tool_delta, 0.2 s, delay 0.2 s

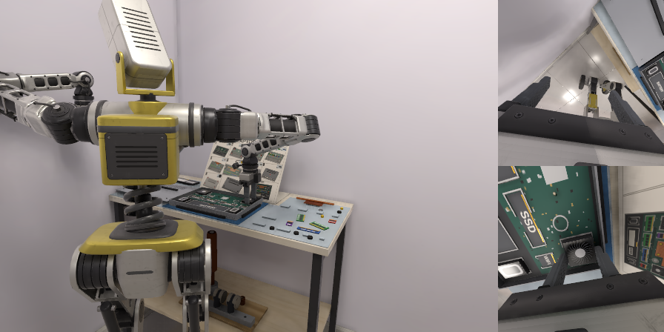R 16 392 1198, 4 100 1, 47 -3 88, 51. L -614 133 1109, 0 100 0, 99 0 15, 110. Base. Camera 427, 1 20 98, 100 -3 0

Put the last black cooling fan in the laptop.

R501499503502503500492 L500500500 B500500500
